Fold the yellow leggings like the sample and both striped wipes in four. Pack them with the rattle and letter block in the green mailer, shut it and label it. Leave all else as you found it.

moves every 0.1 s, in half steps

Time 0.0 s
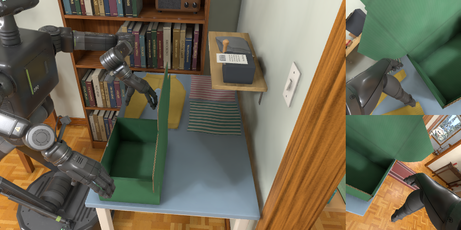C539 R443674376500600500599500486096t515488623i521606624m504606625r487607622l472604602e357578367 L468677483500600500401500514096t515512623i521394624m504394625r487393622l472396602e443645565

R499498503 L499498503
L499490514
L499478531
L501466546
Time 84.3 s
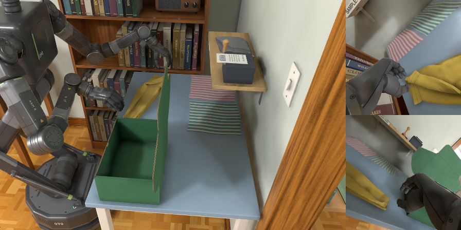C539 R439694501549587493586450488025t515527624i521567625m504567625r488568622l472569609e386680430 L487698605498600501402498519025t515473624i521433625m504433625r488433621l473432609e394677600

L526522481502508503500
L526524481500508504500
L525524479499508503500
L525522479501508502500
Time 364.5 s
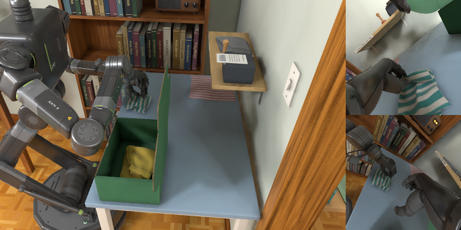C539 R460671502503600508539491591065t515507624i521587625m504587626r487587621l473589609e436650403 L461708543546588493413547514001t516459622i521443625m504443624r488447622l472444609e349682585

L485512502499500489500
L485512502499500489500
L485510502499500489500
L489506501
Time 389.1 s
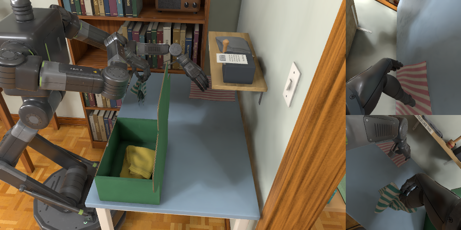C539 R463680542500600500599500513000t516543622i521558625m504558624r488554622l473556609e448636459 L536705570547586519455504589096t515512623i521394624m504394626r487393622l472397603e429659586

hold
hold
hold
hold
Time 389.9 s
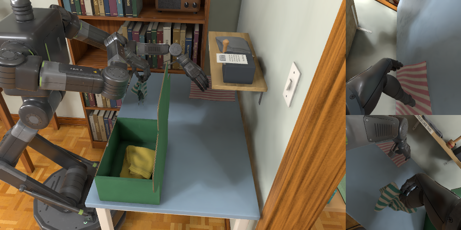C539 R463680542500600500599500513000t516543622i521558625m504558624r488554622l473556609e448636459 L536705570547586519455504589096t515512623i521394624m504394626r487393622l472397603e429659586

hold
hold
hold
hold
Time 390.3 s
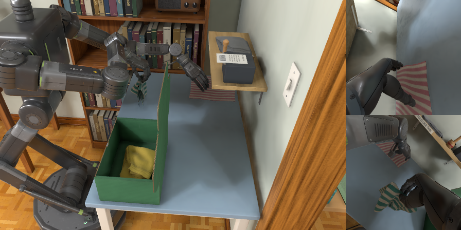C539 R463680542500600500599500513000t516543622i521558625m504558624r488554622l473556609e448636459 L536705570547586519455504589096t515512623i521394624m504394626r487393622l472397603e429659586

hold
hold
hold
hold
hold
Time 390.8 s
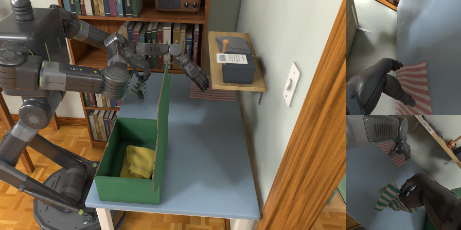C539 R463680542500600500599500513000t516543622i521558625m504558624r488554622l473556609e448636459 L536705570547586519455504589096t515512623i521394624m504394626r487393622l472397603e429659586

hold
hold
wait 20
R498494497500498500500
R499480482500490500500
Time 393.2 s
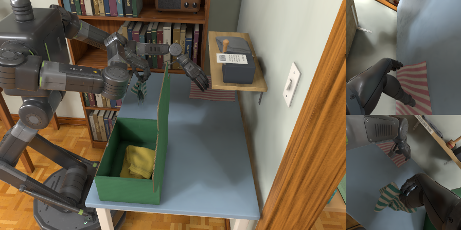C539 R463679541500600500599500514000t516543622i521558625m504558624r488554622l473556609e448636459 L536705570547586519455504589096t515512623i521394624m504394626r487393622l472397603e429659586

R501462465500482500500
R502452455500478500500e525454442
R499450454500476500500t500506498e524444440
R500452456500476500500e519452441
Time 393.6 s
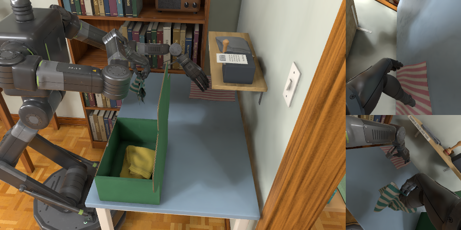C539 R463671533500600500596500529000t516543622i521558625m504558624r488554622l473556609e452629449 L536705570547586519456504589096t515512623i521394624m504394626r487393622l472397603e429659586

R499452457501476502500e512468440
R500452456500476500500m500498500
R501450453500474500500
R500460444500472500500
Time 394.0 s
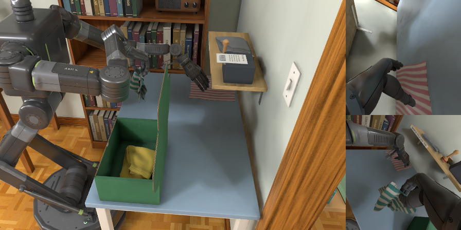C539 R463663526500600500590500543000t516543622i521558625m504558625r488554622l473556609e454623437 L536705570547586519455504589096t515512623i521394624m504394626r487393622l472397603e429659586

R501468433500470500500i500493498m500497499l500499500
R501472426500468500500e487502408
R504472426500466500500t500507498
R504474426501466502500r500499500
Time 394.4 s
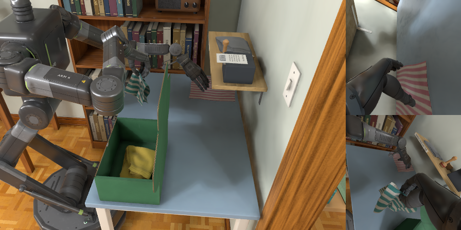C539 R464657513500600500579500561000t516543622i521558625m504557624r488554622l473556609e452622419 L536705570547586519455504589096t515512623i521394624m504394626r487393622l472397603e429659586

R504474426501466502500
R502472427500466500500i499492498l500499500
R502472427500466500500t500508497m500497499r500499500
R502472427500468500500
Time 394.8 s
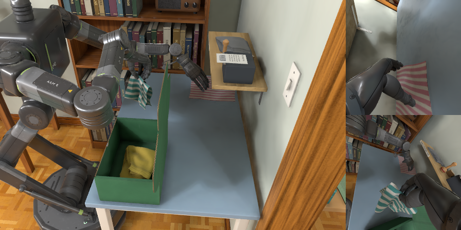C539 R465652499500600500563500578000t516543623i520558626m504556624r488553622l473555609e446621402 L536705570547586519455504589096t515512623i521394624m504394626r487393622l472397603e429659586

R503476425500468500500i500492497r500499500l500499500
R499486427500472500500m500497499
R499496429500478500500
R497502430498482501500
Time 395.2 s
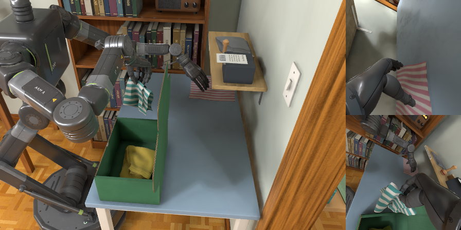C539 R466649483500600501545499589000t517543623i521558625m504556625r488552622l473554609e438621389 L536705570547586519455504589096t515512623i521394624m504394626r487393622l472397603e429659586

R497502430498484501500
R495502431500484500500t500509497
R496504433500484500500
R496502433500482500500
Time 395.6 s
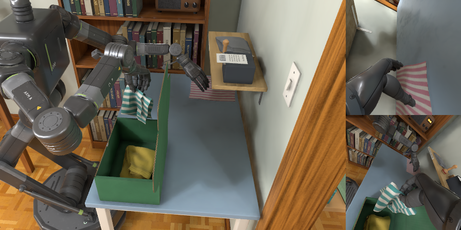C539 R465650471500600500537500593000t517543623i521558625m504556625r488552622l473554609e429622379 L536705570547586519455504589096t515512623i521394624m504394626r487393622l472397603e429659586

R498502432500482500500i500491497e454496460
R498502432500484500500
R497504430500484500500r500499500
R496502433498482501500i499491497
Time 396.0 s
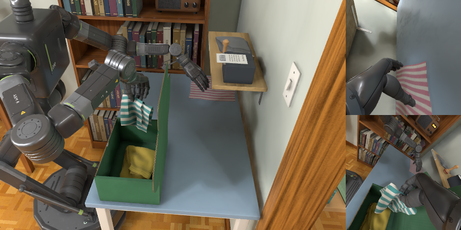C539 R465651456500600501524499597000t517543623i522558625m504556625r488552622l473554609e419622371 L536705570547586519455504589096t515512623i521394624m504394626r487393622l472397603e429659586

R496504433498484501500
R496512440500486500500l500499500
R494522446500492500500
R495528450500494500500
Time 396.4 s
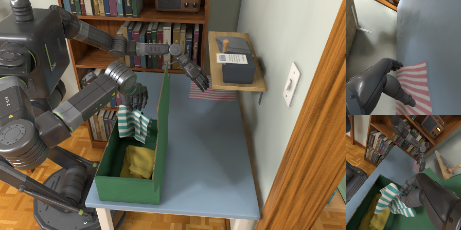C539 R465653445500600501516499599000t517543623i521558626m504556625r488551622l473553609e412622366 L536705570547586520455504589096t515512623i521394624m504394626r487393622l472397603e429659586

R495528450498494501500
R495528450498494501500
R495528450499494498500
R495528450500494500500
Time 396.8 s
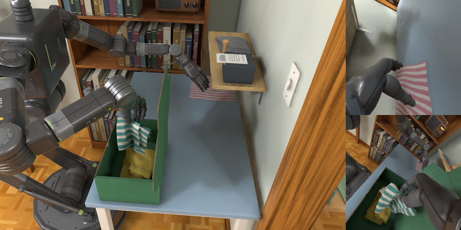C539 R464660434500600500512500599000t517543623i521558626m504556625r488551622l473553609e405623363 L536705570547586520455504589096t515512623i521394624m504394626r487393622l472397603e429659586

R495528450500494500500
R496528452500494500500
R497530454500494500500
R496530468
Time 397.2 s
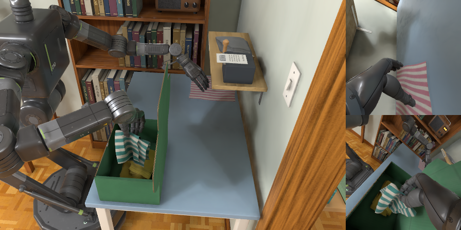C539 R464666424500600501508499600000t517543623i521558626m504556625r488551622l473553609e399623361 L536705570547586520455504589096t515512623i521394624m504394626r487393622l472397603e429659586

R496532481
R497532490
R498532492497500499500
R498530492e497498499
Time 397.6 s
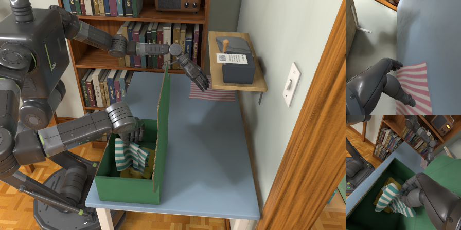C539 R463673421500600500507500600000t517543623i521558626m504556625r488551622l473553609e398624361 L536705570547586520455504589096t515512623i521394624m504394626r487393622l472397603e429659586

R498530492
R498532492
R498532492
R497518495
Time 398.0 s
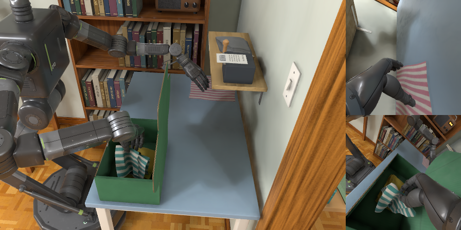C539 R463680420500600500507500600000t517543623i521558626m504556625r488551622l473553609e397624361 L536705570546586520455504589096t515512623i521394624m504394626r487393622l472397603e429659586

R497504499
hold
hold
R498498501
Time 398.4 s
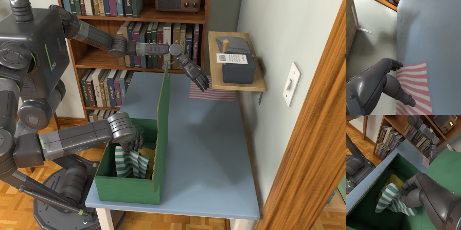C539 R463680420500600500507500600000t517543623i521558626m504556625r488551622l473553609e397624360 L536705570547586520455504589096t515512623i521394624m504394626r487393622l472397603e429659586

hold
hold
R498498504
hold
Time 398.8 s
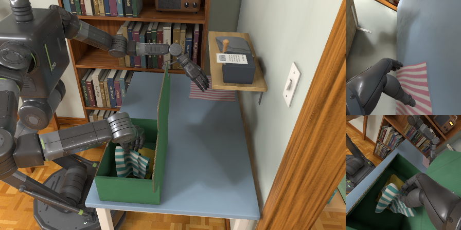C539 R463680420500600500508500600000t517543623i521558626m504556625r488551622l473553609e397624361 L536705570546586520455504589096t515512623i521394624m504394626r487393622l472397603e429659586

hold
hold
hold
hold
hold
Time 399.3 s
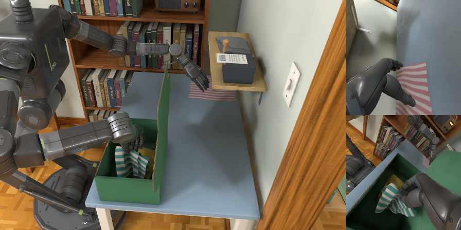C539 R463680420500600500507500600000t517543623i521558626m504556625r488551622l473553609e397624361 L536705570546586520455504589096t515512623i521394624m504394626r487393622l472397603e429659586

hold
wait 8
R498498501
hold
hold
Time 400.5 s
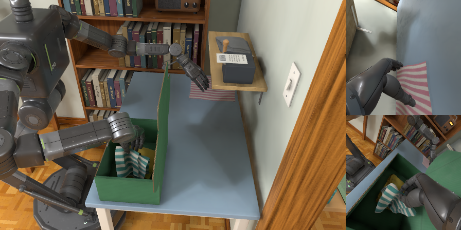C539 R463680420500600500507500600000t517543623i521558626m504556625r488551622l473553609e397624361 L536705570547586520455504589096t515512623i521394624m504394626r487393622l472397603e429659586

hold
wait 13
R499508505
R500518512
R499526514
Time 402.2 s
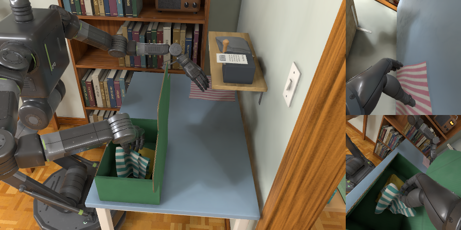C539 R463682421500600500508500600000t517543623i521558626m504556625r488551622l473553609e398625361 L536705570547586520455504589096t515512623i521394624m504394626r487393622l472397603e429659586

R497524515
R498520517
R499516522
R500514523497500499500
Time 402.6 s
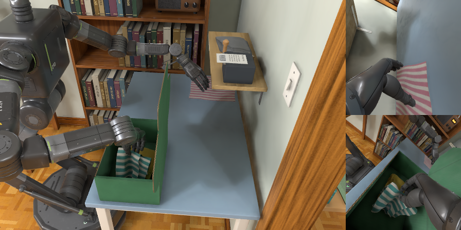C539 R463686423500600500507500600000t517543623i521558626m504556625r488551622l473553609e399627362 L536705570547586520455504589096t515512623i521394624m504394626r487393622l472397603e429659586

R500514525
R501514522497500499500
R500514523
R500512523497500499500
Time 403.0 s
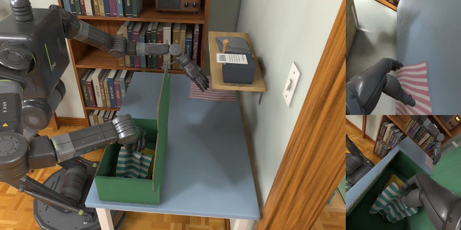C539 R464690428500600498507502600000t517543623i521558626m504556625r488551622l473553609e402630363 L536705570547586520455504589096t515512623i521394624m504394626r487393622l472397603e429659586

R500512523
R500514525496500500500
R500516525496500500500
R500516525496500500500
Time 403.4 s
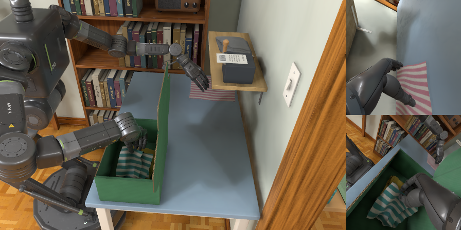C539 R464693433500600495508505600000t517543623i521558626m504556625r488551622l473553609e405632365 L536705570547586520455504589096t515512623i521394624m504394626r487393622l472397603e429659586

R500516525496500500500
R500516525494500501500
R500516525
R500516525495500499500
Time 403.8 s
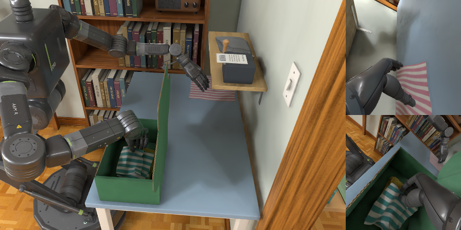C539 R465696437499600492507508599000t517543623i521558626m504555625r488551622l473553609e409635368 L536705570547586520455504589096t515512623i521394624m504394626r487393622l472397603e429659586

R500518525495500499500
R500516523495500499500e521506513
R501516522496500500500
R500514521496500500500
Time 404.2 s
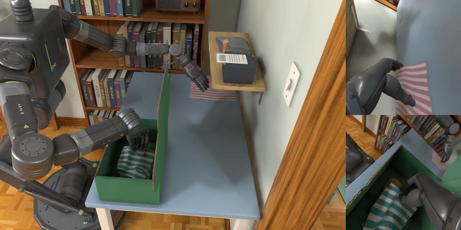C539 R465701442499599488508512599000t517543623i521558626m504555625r488551622l473553609e413636370 L536705570546586520455504589096t515512623i521394624m504394626r487393622l472397603e429659586

R500516523496500500500
R499516522494500501500
R500516523494500501500
R500514521496500500500
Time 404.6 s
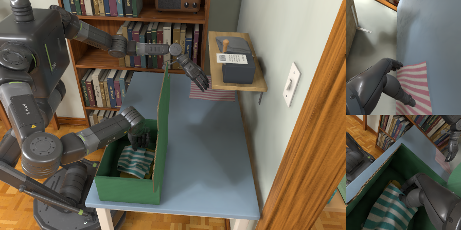C539 R465704446498599485507515599000t517543623i521558626m504555625r488551622l473553609e416639374 L536705570547586520455504589096t515512623i521394624m504394626r487393622l472397603e429659586

R500514521496500500500
R501510513497500499500
hold
hold
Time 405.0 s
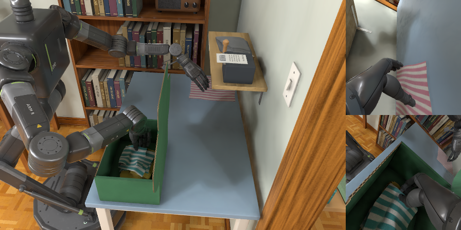C539 R466706449499598483507517598000t517543623i521558626m504555625r488551622l473553609e418640376 L536705570547586520455504589096t515512623i521394624m504394626r487393622l472397603e429659586

hold
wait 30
R498502504
R498504508
R499508510
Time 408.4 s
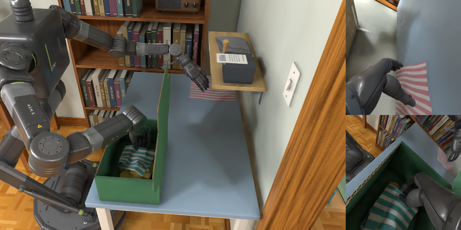C539 R466707450499599483507517598000t517543623i521558626m504555625r488551622l473553609e419641376 L536705570547586520455504589096t515512623i521394624m504394626r487393622l472397603e429659586

R499508510
R499508510
R499506510
R499504505
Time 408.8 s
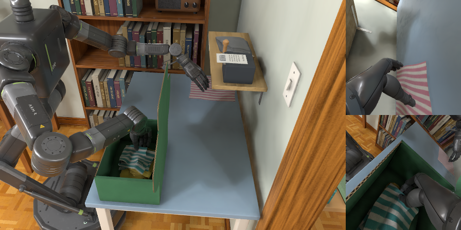C539 R466709452499599483507517598000t517543623i521558626m504555625r488551622l473553609e420642377 L536705570547586520455504589096t515512623i521394624m504394626r487393622l472397603e429659586

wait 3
R498498501
R499496503502500499500t500506498i499494498m500499500r500503500l500503500
Rt499495500i500502499m500506500r500509500l499509501
R499496503503500501500t499485502i500509500m500511501r500511500l499512500
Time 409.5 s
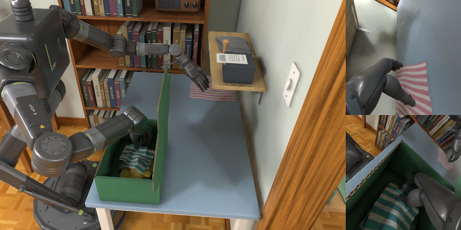C539 R466709452499599484507517598000t516542623i521558625m504557625r488555622l472557609e420642378 L536705570547586520455504589096t515512623i521394624m504394626r487393622l472397603e429659586

R499498503503500501500t499483501i500511500m500511500r500513500l500513500
R499498503r500510500l501510500
R498498501503500498500m500503500l501506500
R499496503t500498500
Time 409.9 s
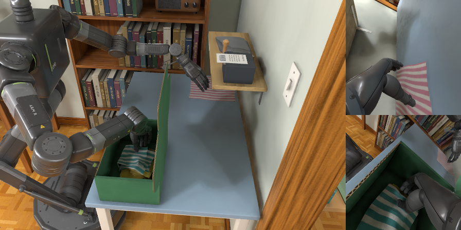C539 R466709453499599485507515599027t515526624i521568625m504568625r488568622l473570610e419643378 L536705570547586520455504589096t515512623i521394624m504394626r487393622l472397603e429659586

hold
R498496504503500501500
hold
R498496501504500500500t500497500i500503500m500504500r500504500l500503500
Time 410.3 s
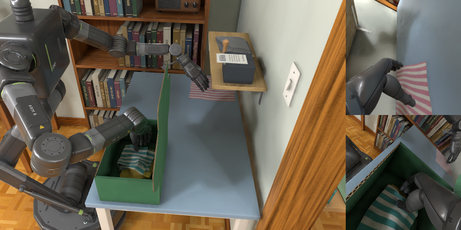C539 R466709453499599487507513599029t515525624i521569625m504568625r488569622l473571609e419643377 L536705570547586520455504589096t515512623i521394624m504394626r487393622l472397603e429659586

R499490503
R499486503506500499500
R499482503506500499500
R498482501506500499500
